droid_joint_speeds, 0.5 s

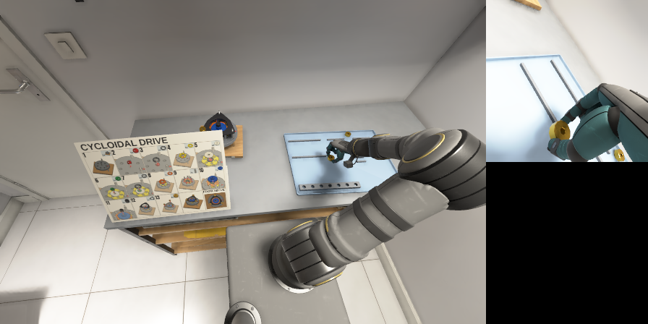R joints 75 30 29 113 41 31 -100, 405 -240 67, 0 0 -100, 96 27 0, 11, tips 12 22 104, 13 54 105, 6 37 53. Torso joints 530. Base. Head -6 57. Camera 9 151 690, 55 -6 -83, -10 -99 0

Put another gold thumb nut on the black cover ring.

[-0.40, -0.04, 0.13, -0.13, -0.25, 0.25, 0.15, 1.00, 0.003, 0.002, 0.001, 0.000, 0.000, 0.000, 0.000, 0.000, 0.000, 0.000, 0.000, 0.000, 0.000, 0.00, 0.00]
